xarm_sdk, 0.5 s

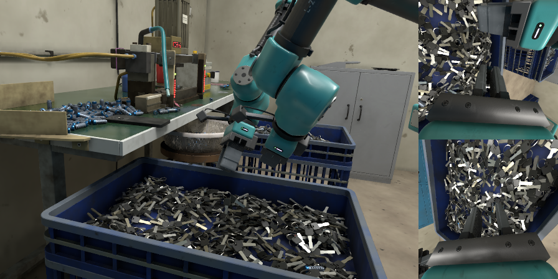R 685 48 675, 26 48 -84, 28 -87 -41, 29. L 588 101 722, 22 -58 -78, -32 -80 51, 11. Camera 656 766 926, 10 -96 -26, -99 -12 5
right.set_servo_cartesian([685.4, 48.3, 674.8, -154.2, -20.9, 8.3])
right.set_gripper_position(263)
left.set_servo_cartesian([587.9, 101.4, 722.1, 147.1, -21.0, -8.5])
left.set_gripper_position(100)

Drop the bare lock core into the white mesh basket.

right.set_servo_cartesian([680.9, 25.0, 682.0, -153.3, -19.8, 6.5])
right.set_gripper_position(290)
left.set_servo_cartesian([608.5, 94.1, 717.7, 149.3, -24.5, -9.6])
left.set_gripper_position(0)
